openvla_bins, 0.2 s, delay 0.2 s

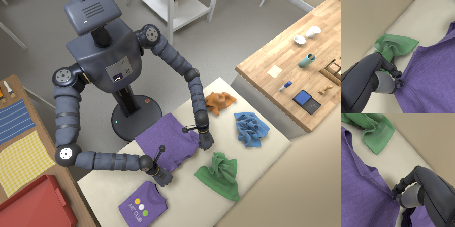R -25 343 900, -1 36 93, 80 57 -21, 0, tips 16 40 125, 21 51 126, 7 50 127, -12 47 122, -28 49 109. L 179 192 968, -4 39 92, -42 -84 34, 0, tips 15 -40 125, 21 -50 125, 8 -51 127, -12 -47 121, -28 -49 109. Base. Camera 1839, 2 -38 -92

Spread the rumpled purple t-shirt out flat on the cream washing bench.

131 131 128 127 128 129 0 128 128 128 128 128 128 128 128 128 128 128 128 128 128 128 131 131 128 128 129 127 0 128 128 128 128 128 128 128 128 128 128 128 128 128 128 128 128 128 128
